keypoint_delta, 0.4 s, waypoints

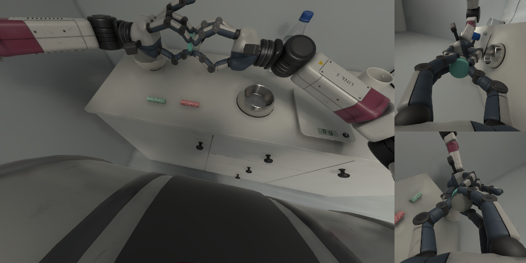R 6 198 358, -98 -4 18, 12 -88 46, 29, tips 0 -21 143, 23 3 145, 0 25 147, -23 3 144. L -24 197 365, 98 -1 -21, -1 99 -12, 33, tips 0 23 144, 23 -15 145, 0 -27 146, -23 -78 145. Camera 405, 0 89 46, 100 0 0

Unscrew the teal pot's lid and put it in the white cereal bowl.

R502498498502489507497514490t500533482i500485493m500473491r500491495 L498499502501488507500518498t500464480i500523488m500537484r500500500
